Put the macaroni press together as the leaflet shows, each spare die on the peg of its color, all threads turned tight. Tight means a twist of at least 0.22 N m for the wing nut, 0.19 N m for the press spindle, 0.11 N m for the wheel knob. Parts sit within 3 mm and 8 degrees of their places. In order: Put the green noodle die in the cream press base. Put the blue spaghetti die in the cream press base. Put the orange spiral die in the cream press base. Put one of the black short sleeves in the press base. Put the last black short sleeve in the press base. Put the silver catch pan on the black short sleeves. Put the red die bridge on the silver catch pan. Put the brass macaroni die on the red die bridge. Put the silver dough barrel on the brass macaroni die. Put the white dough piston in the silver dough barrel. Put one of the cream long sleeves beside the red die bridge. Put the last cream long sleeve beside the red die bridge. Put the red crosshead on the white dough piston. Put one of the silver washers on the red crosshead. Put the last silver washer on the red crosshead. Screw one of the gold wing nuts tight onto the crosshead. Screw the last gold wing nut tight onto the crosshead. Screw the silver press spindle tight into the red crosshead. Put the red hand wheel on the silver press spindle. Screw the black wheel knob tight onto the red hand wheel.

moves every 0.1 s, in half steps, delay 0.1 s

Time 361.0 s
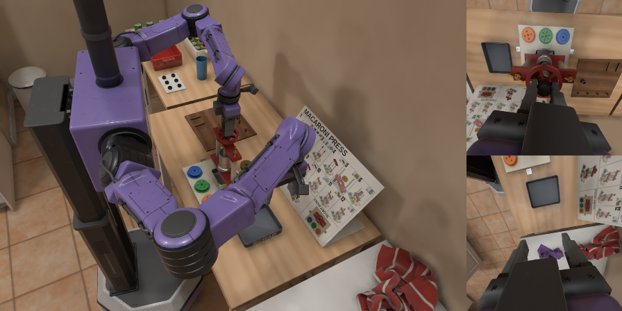C548 R540685385499600500590501544070e488628320 L505695457500600500479500598028e476640537

L500500500497654499500
L500500500498652501500e506568495
L500500500498640501500
L500500500498624501500
L500500500498612501500
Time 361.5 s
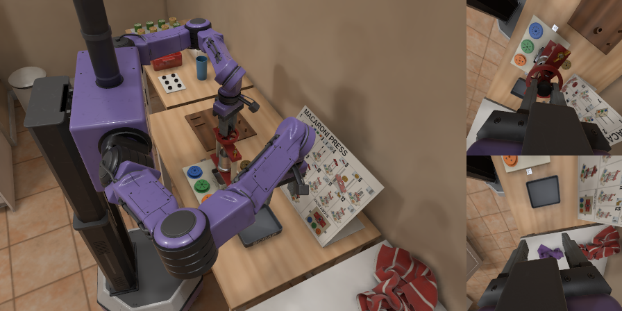C548 R540685385499600500590501544070e488628320 L505695457500600500565500576028e477652536

L500500500498604501500e501548493
L500500500498602501500
L500500500498602501500
L500500500498604501500
L500500500500600500500e502540486
